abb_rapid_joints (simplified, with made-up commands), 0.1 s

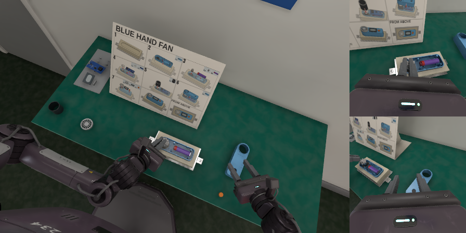R joints 44 98 -95 124 9 3 -117, 415 -292 117, 67 47 -57, 58 -82 0, 48. L joints 27 29 -97 115 66 -58 -161, 401 -13 77, 77 -21 -60, -27 -96 0, 4. Torso joints 731. Base. Camera 227 -87 776, 38 9 -92, 38 -92 6
T_ROB_R: MoveAbsJ [44.4,98.4,-95.1,123.6,8.8,3.4,-116.8], v10, fine, tool0;
T_ROB_R: g_MoveTo 47.6;
T_ROB_L: MoveAbsJ [26.9,28.8,-97.0,115.2,65.9,-57.9,-161.2], v10, fine, tool0;
T_ROB_L: g_MoveTo 4.3;
Set_torso [730.9];
Set_base [0.0,0.0,0.0];

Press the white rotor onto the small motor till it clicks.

T_ROB_R: MoveAbsJ [44.4,98.8,-95.1,124.0,8.8,3.4,-116.9], v20, fine, tool0;
T_ROB_L: MoveAbsJ [29.8,28.6,-98.6,118.0,70.3,-61.8,-164.0], v150, fine, tool0;
T_ROB_L: g_MoveTo 7.2;
Set_base [0.1,-0.1,0.0];
